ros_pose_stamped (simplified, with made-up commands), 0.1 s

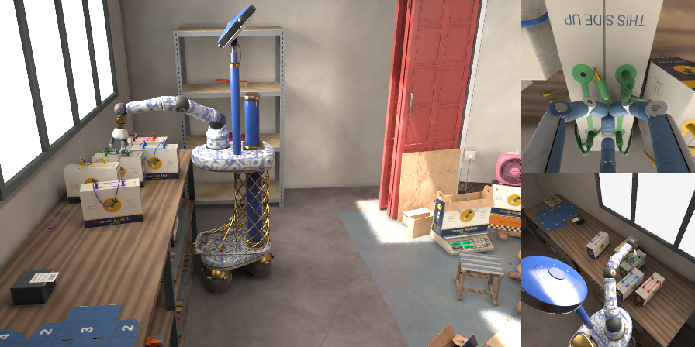R 603 314 201, 15 0 -99, 49 87 8, 1, tips 0 -8 133, 8 5 134, -6 4 130. Base. Camera -55 2855 1039, -5 -93 -36, -100 6 -1
pose: {position: {x: 0.6027, y: 0.3140, z: 0.2008}, orientation: {x: 0.253, y: 0.965, z: 0.021, w: 0.071}}
gripper: {position: 0.0006}
thumb: {thumb_x: 0.0000, thumb_y: -0.0082, thumb_z: 0.1333}
index: {index_x: 0.0079, index_y: 0.0052, index_z: 0.1338}
middle: {middle_x: -0.0063, middle_y: 0.0036, middle_z: 0.1305}
base: {forward: 0.0000, left: 0.0000, turn_left: 0.000}

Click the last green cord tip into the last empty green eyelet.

pose: {position: {x: 0.6029, y: 0.3144, z: 0.2171}, orientation: {x: 0.253, y: 0.965, z: 0.021, w: 0.071}}
gripper: {position: 0.0000}
thumb: {thumb_x: 0.0000, thumb_y: -0.0042, thumb_z: 0.1303}
index: {index_x: 0.0019, index_y: 0.0012, index_z: 0.1294}
middle: {middle_x: -0.0053, middle_y: 0.0036, middle_z: 0.1300}
base: {forward: 0.0001, left: 0.0000, turn_left: 0.000}
